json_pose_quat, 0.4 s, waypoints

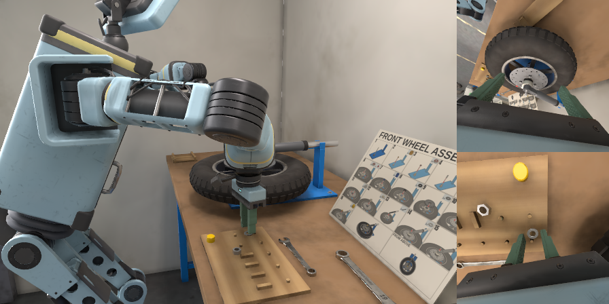R 418 -214 34, 0 0 -100, -15 99 0, 32. L 427 218 260, 24 -44 -86, 88 48 0, 110. Base. Camera 158 -994 449, 25 94 -25, 97 -26 -2
{"right": {"position": [0.418, -0.214, 0.034], "rotation": [0.001, -0.073, 0.997, 0.002], "gripper": 0.032}, "left": {"position": [0.427, 0.218, 0.260], "rotation": [0.226, 0.490, 0.831, -0.134], "gripper": 0.110}, "base": [0.000, 0.000, 0.000]}

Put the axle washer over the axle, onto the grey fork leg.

{"right": {"position": [0.418, -0.214, 0.020]}}
